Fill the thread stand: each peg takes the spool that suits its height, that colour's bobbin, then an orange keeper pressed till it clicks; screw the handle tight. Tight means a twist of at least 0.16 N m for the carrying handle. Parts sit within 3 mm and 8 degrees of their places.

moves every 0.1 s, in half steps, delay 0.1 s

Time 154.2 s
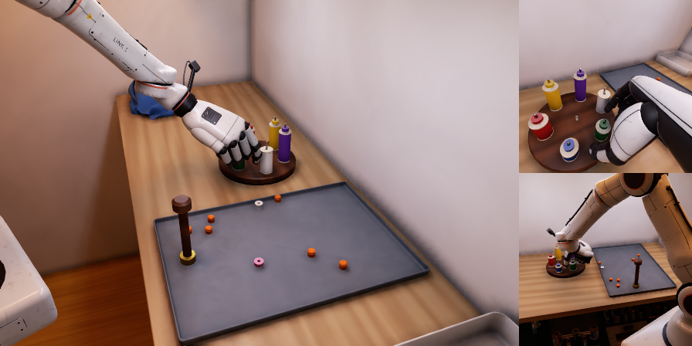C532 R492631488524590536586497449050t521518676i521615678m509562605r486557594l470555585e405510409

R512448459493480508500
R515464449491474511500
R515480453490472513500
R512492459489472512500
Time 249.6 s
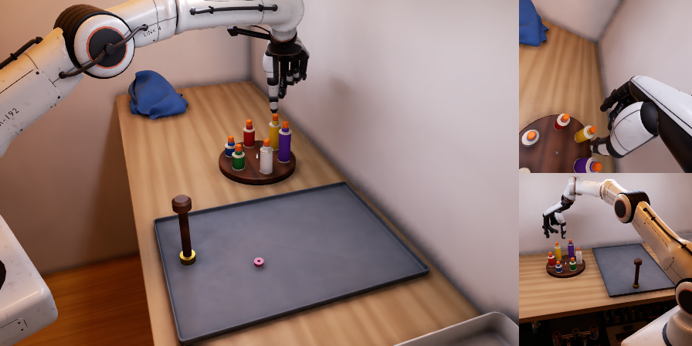C532 R517604517500600499517501599057t521515680i531622682m507565646r486557594l470556584e438541416

Rt500478495i492519494m502499476
Ri495507497m501499492
Rm501500493
Rt500498500m500501495
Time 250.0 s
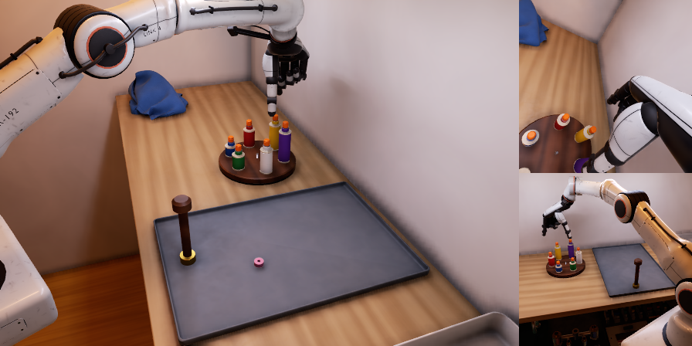C532 R517604517500600499517501599095t521486675i522643678m509560610r486557594l470556584e438541416

hold
hold
hold
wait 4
R498498495t500505502i500501500
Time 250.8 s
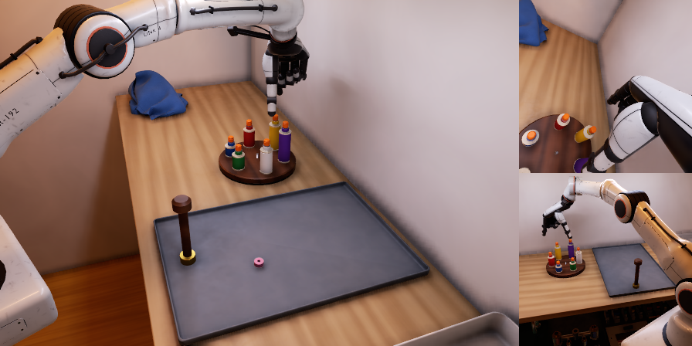C532 R517604517500600499517501599097t521484675i521643678m509562606r486557594l470556584e438541416

R492494477t500510501i500496500
R483492458t500515501i500490500
R474488437500502500500t500512500i500488500
R469488425500502500500t500511500i500489500
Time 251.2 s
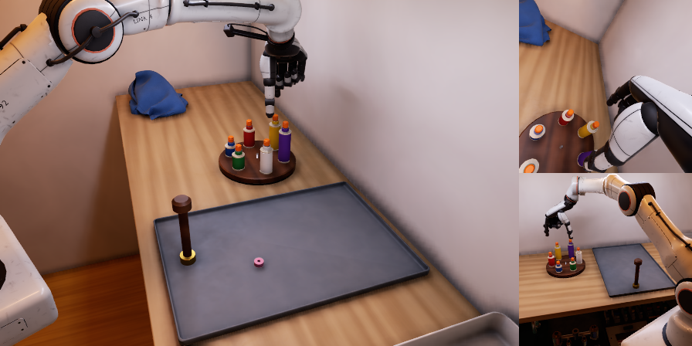C532 R514603511500600499517501599080t521497677i522636678m509562606r486557594l470556584e436534412

R468488419t500512500i500488500
R464488417499502502500t500513500i500488500
R465488416t500512500i500489500
R466488414t500511500i500488500
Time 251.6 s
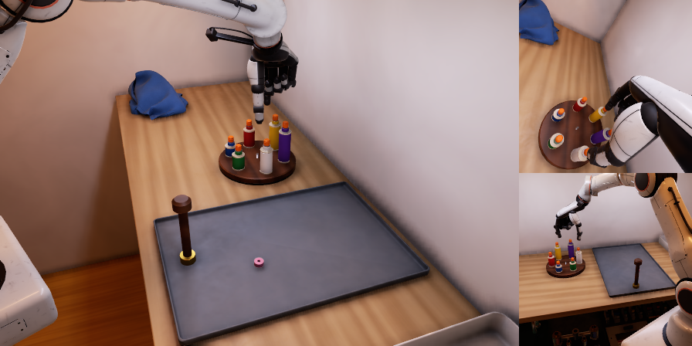C532 R507601494501600500519500598058t521512677i522621678m509562606r486557594l470556584e426516400

R464488413499502502500t500510500i500488500
R463486415t500509500i500488500
R465486416496502502500t500509500i500490500
R465488416496502502500t500509500i500495500
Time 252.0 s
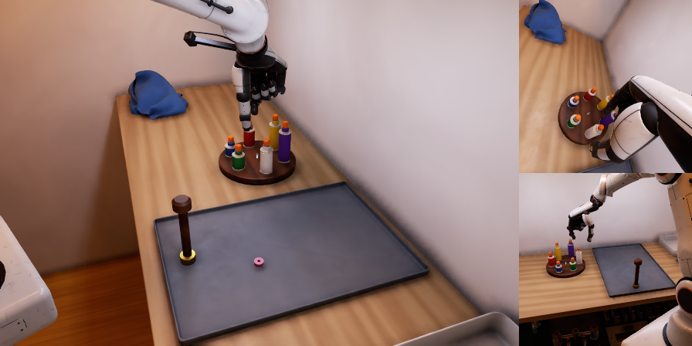C532 R499598475501600501520499598039t521524677i522606678m509562606r486557594l470556584e416505388

R465488416t500500499i500497500
R465488416498502503500t501508499i501488498m500500497r500500497l500500498
R466488414t500502500i500498500m500500499r499500500l500499500
R466488414497502501500t500508500i500493499m500500499r500500499l500500499
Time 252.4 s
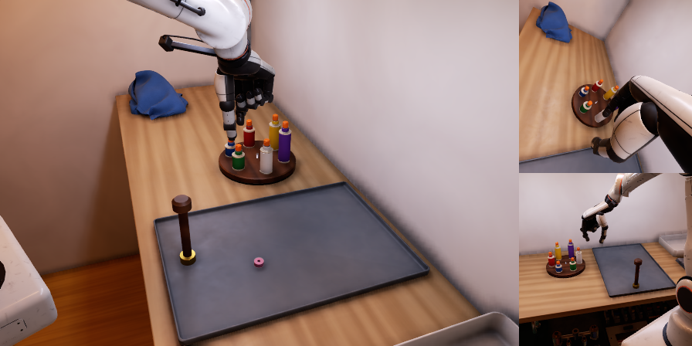C532 R492596457501600501523499597027t522531676i522597677m509562604r486557593l470556584e405498378

R466488414497502501500t500500501i499505501m500500502r500500501l500500501
R463490415498502503500r500500501
R465492416498502503500
R466492414496502502500t500499500
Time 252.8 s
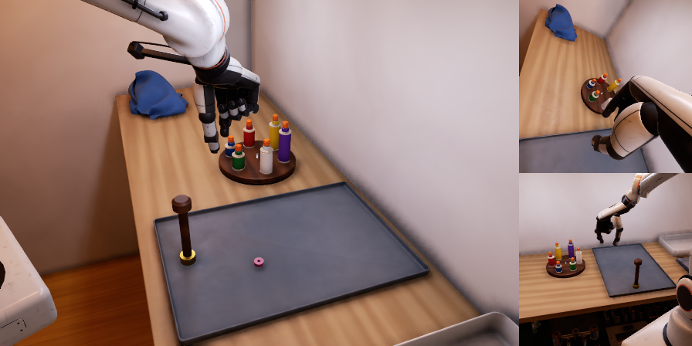C532 R484594439501600501524498597027t522533677i522600678m509562605r486557594l469555584e392495369

R464494413496502502500
R467496417l501500500
R467500417
R467504417498502503500
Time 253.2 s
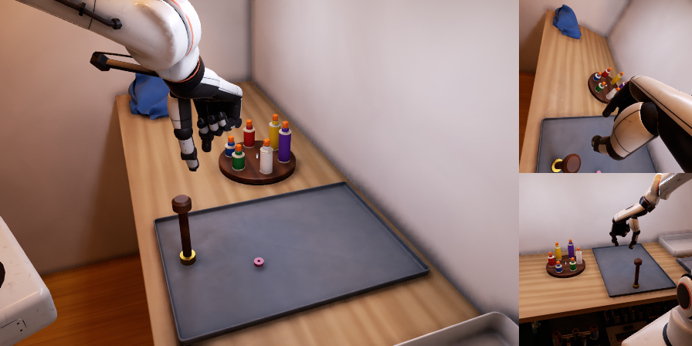C532 R476594420501600501526498597028t522532677i522601678m509562606r486557594l470555584e379493364

R471512426
R477522439
R487528463
R495526484
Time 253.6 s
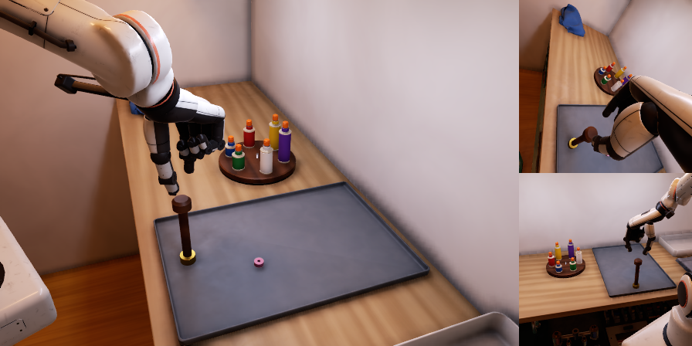C532 R470597405501600502527498596028t522532677i522601678m509562606r486557594l470556584e371494363

R500516496
hold
hold
hold
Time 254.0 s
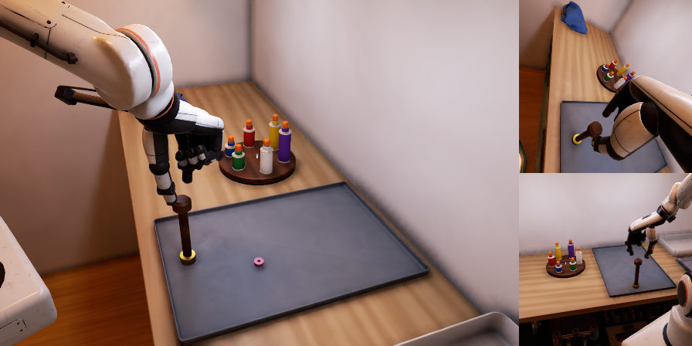C532 R469600404500600501527499596028t522532677i522601678m509562606r486557594l470556584e372494363

hold
R502500501
hold
R502500501
hold
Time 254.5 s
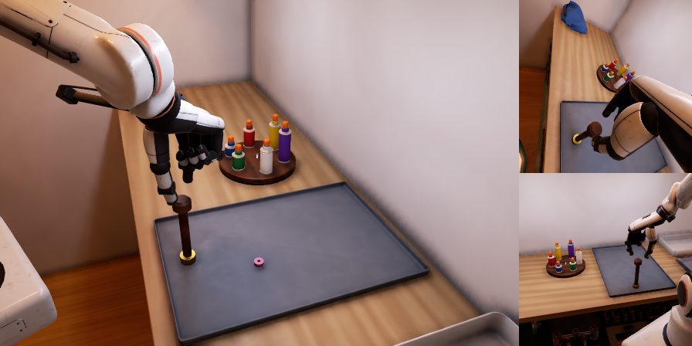C532 R470600404500600500527500596028t522532677i522601678m509562606r486557594l470556584e372494363

hold
R500518500
R500536500
R498544499
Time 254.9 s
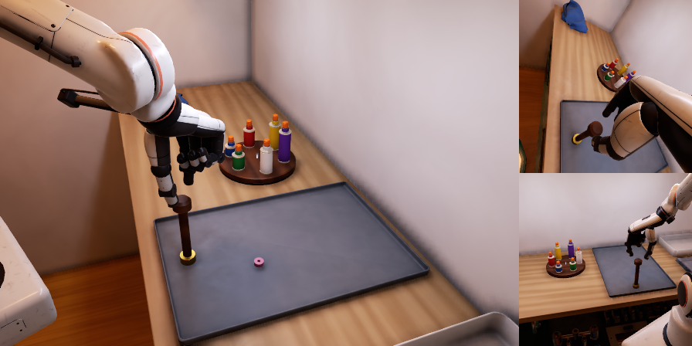C532 R470603405500600500527500596028t522532677i522601678m509562606r486557594l470556584e373494363

R498538499
R498524499
hold
hold
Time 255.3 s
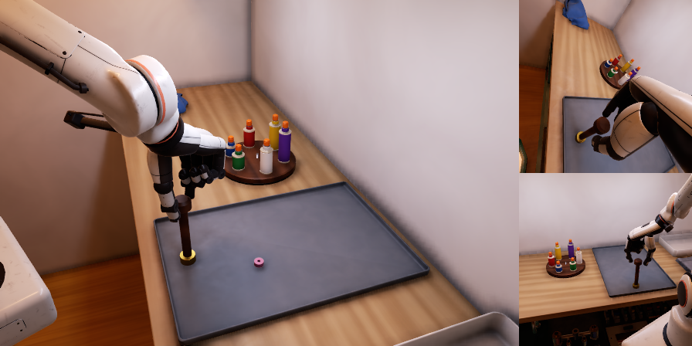C532 R470610405500600500527500596028t522532677i522601678m509562606r486557594l470556584e378493363

hold
Rt500503500i500497500
Rt500505500i500495500
Rt500505500i500494500
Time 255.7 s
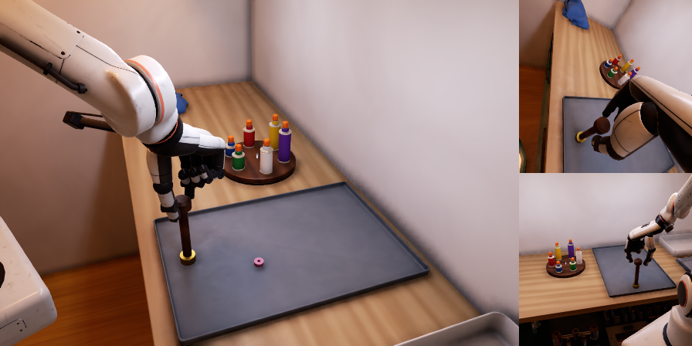C532 R470610405500600500527500596026t522533677i522600678m509562606r486557594l470556584e378493363

Rt500505500i500494500
Rt500504500i500494500
Rt500504500i500494500
Rt499500500i499498500
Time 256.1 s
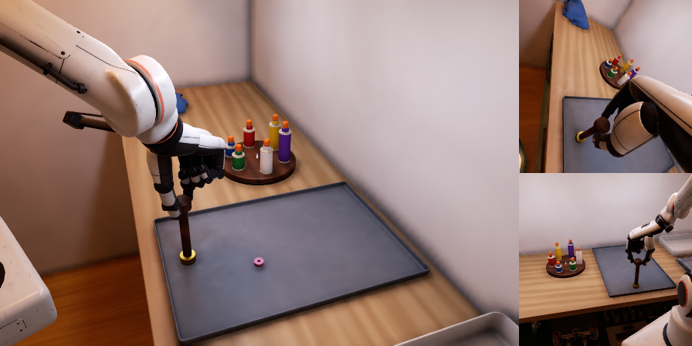C532 R470610405500600500527500596017t522539677i522593679m509562606r486557594l470556584e378493363

Rt500506498i500493498m500500498r500500498l500500499
Rt500512497i501488496m500499495r500500496l501500496
Rt501516496i502485495r500500496
Rm500500495r500500496l501501496
Rt502516496m500500495r500500496l501501496
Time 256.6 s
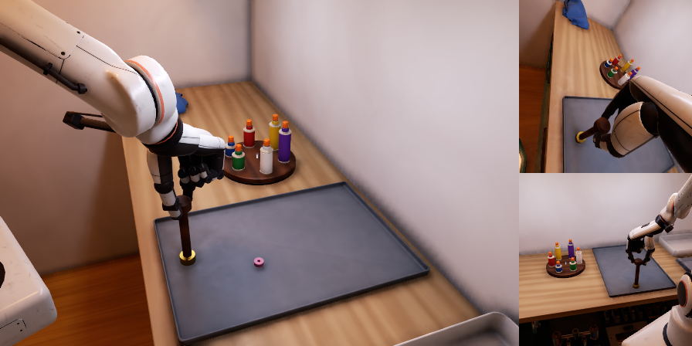C532 R470610404500600500527500596015t521539676i522591678m509561602r486557590l470556581e378493363

Rr500501496
Rm500500496r500501496l500501497
Rm500500496r500501496l500501497
R500494500
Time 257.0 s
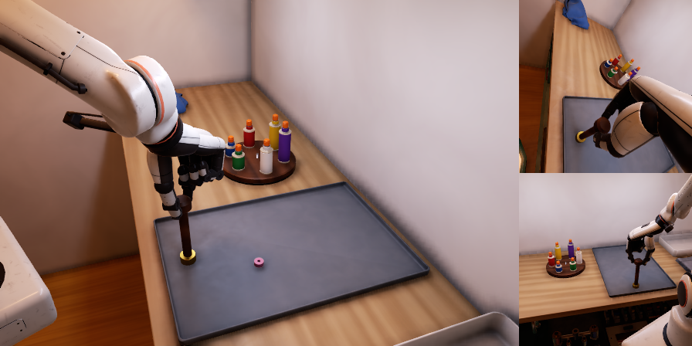C532 R470610405500600500527500596015t521540676i522591678m509561597r486557586l470557577e378493363

R498474503m500500496r500501496l500501497
R496452511
R488442541m500501497r500502497l500501498
R480444571
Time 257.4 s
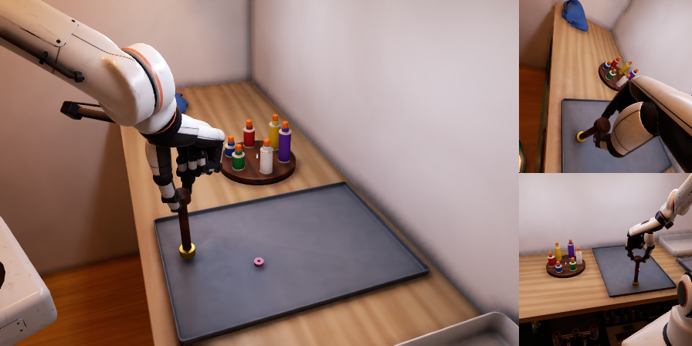C532 R469605406500600500527500596015t521540676i521591678m509561592r486558581l469558574e374494363

R475456592m500502498r499502499l500501499
R477468597
R479476601r499502499
R480480604
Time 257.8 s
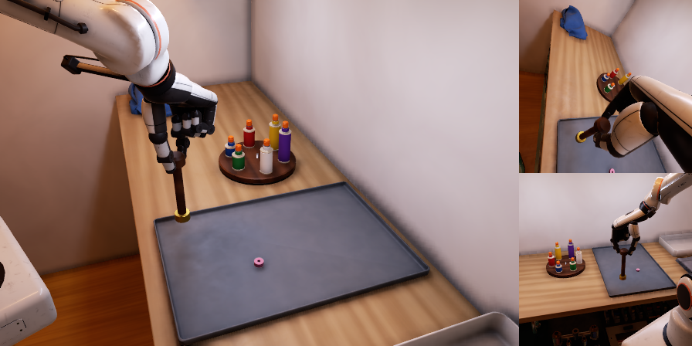C532 R465595424500600499527501596016t521540676i521591678m510563589r486560580l469559572e370494360

R485484604503498499500
R490486607
R497488606
R503488608
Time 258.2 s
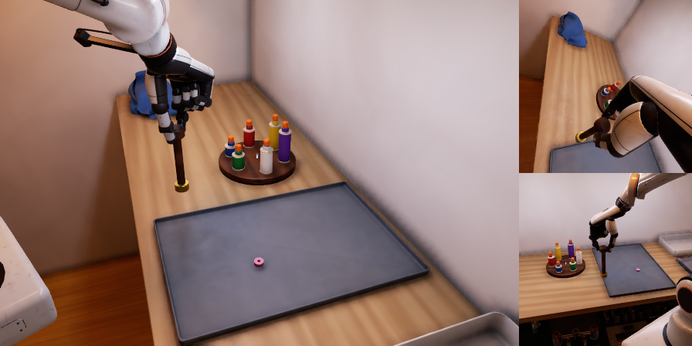C532 R462592447500600498526502597016t521540676i521591678m510564589r485561579l469560572e376493362

R513490606
R521492604
R534494598
R545492595
